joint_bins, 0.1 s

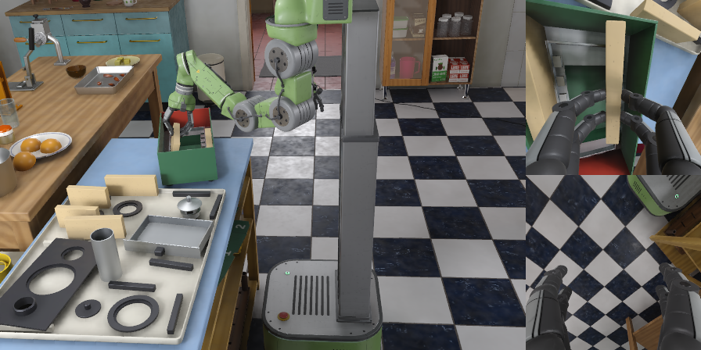R joints 92 -11 46 66 136 126 -3, 65 -597 776, 0 0 -100, 69 72 0, 126, tips 18 -74 147, 18 74 147, -18 74 147, -18 -74 147. L joints -37 1 59 57 38 -136 -83, 512 -64 940, 27 6 -96, 93 22 28, 15, tips 18 16 146, 18 -16 146, -18 -16 146, -18 16 146. Torso joints 704. Base. Camera -5 1694 1756, 11 -87 -49, -99 -9 -5

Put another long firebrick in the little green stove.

128 128 128 128 128 128 128 255 128 128 128 128 128 128 128 128 128 128 128 128 128 127 127 130 126 129 125 1 128 128 128 128 128 128 128 128 128 128 128 128 128 128 128 128
